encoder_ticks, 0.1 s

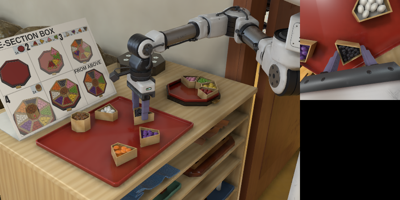R joints 40 97 -92 117 -85 85 8, 655 142 35, 1 1 -100, 93 -35 1, 57. Torso joints 615. Base. Camera -80 922 630, 59 -66 -46, -74 -67 1
2499,3150,999,3378,1078,3010,2136,57,615,0,0,2048

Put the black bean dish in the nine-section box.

2500,3161,1016,3377,1096,3021,2134,53,615,0,0,2048
